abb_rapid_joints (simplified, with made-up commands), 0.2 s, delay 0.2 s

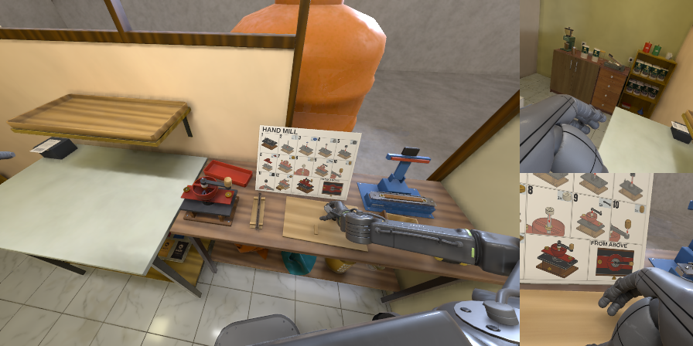R joints 33 75 -74 122 3 -57 135, 443 -313 83, 34 33 -88, 70 -72 0, 41, tips 12 13 105, 20 66 106, 5 66 106, -8 34 55, -18 32 50. L joints 13 142 -4 142 -111 78 5, 398 420 482, 79 25 -56, 30 -95 0, 81, tips 13 10 103, 18 -89 104, 3 -89 105, -11 -90 102, -24 -88 86. Torso joints 776. Base. Head -9 46. Camera 131 -13 667, 69 -10 -72, -15 -99 0
T_ROB_R: MoveAbsJ [32.9,75.3,-74.5,122.5,3.2,-56.7,135.4], v10, fine, tool0;
T_ROB_R: g_MoveTo 40.9;
T_ROB_R: Set_thumb [12.2,12.6,104.8];
T_ROB_R: Set_index [20.0,66.0,105.6];
T_ROB_R: Set_middle [4.7,66.1,105.8];
T_ROB_R: Set_ring [-8.5,33.9,55.3];
T_ROB_R: Set_little [-18.2,32.3,50.3];
T_ROB_L: MoveAbsJ [13.0,142.3,-4.2,142.1,-111.0,77.8,5.4], v10, fine, tool0;
T_ROB_L: g_MoveTo 80.6;
T_ROB_L: Set_thumb [12.6,10.3,103.3];
T_ROB_L: Set_index [17.8,-89.0,104.3];
T_ROB_L: Set_middle [3.3,-89.5,105.3];
T_ROB_L: Set_ring [-10.6,-90.1,102.1];
T_ROB_L: Set_little [-23.6,-87.9,85.7];
Set_torso [775.7];
Set_base [0.0,0.0,0.0];
Set_head [-8.6,45.8];

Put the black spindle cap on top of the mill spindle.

T_ROB_R: MoveAbsJ [31.1,78.5,-77.8,118.3,0.0,-55.9,145.3], v150, fine, tool0;
T_ROB_R: Set_thumb [12.3,12.3,104.8];
T_ROB_R: Set_little [-18.0,32.3,50.4];
T_ROB_L: MoveAbsJ [13.0,142.3,-4.2,142.0,-111.1,77.8,5.4], v10, fine, tool0;
Set_base [0.0,0.1,0.0];
